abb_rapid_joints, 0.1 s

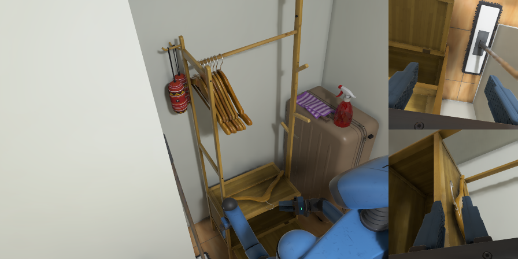R joints 12 17 49 91 -68 -11, 604 -118 466, 54 83 -13, 25 -1 97, 27. L joints 0 23 86 0 -109 0, 568 215 523, 0 0 -100, 0 100 0, 94. Torso joints 335. Camera -300 597 2052, 73 -23 -65, -40 -91 -13
T_ROB_R: MoveAbsJ [12.2,16.6,48.9,91.5,-67.9,-11.1], vmax, fine, tool0;
T_ROB_R: g_MoveTo 26.9;
T_ROB_L: MoveAbsJ [0.0,22.9,85.8,0.0,-108.7,0.0], vmax, fine, tool0;
T_ROB_L: g_MoveTo 94.0;
Set_torso [335.5];

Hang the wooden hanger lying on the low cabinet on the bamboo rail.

T_ROB_R: MoveAbsJ [11.8,16.9,48.5,91.6,-67.5,-11.2], vmax, fine, tool0;
